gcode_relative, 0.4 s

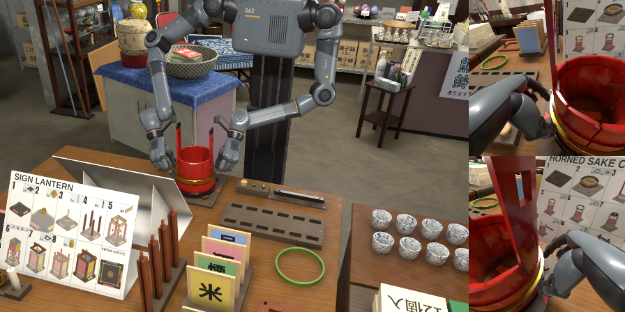R 487 -250 94, -13 50 -86, 99 13 -8, 28, tips 13 17 123, 26 77 124, 6 44 67, -13 42 60. L 433 -86 95, 15 -44 -89, -89 -46 8, 26, tips 13 -20 123, 27 -80 125, 6 -44 67, -13 -42 60. Base. Camera 1661 328 938, -82 -23 -51, -29 96 4

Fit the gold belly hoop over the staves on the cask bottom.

T1 G91 G1 X-0.1 Y0.1 Z-8.0 A0.0 B0.0 C0.0 S12.5
T2 G91 G1 X0.1 Y0.1 Z-8.8 A0.0 B0.0 C0.0 S11.1
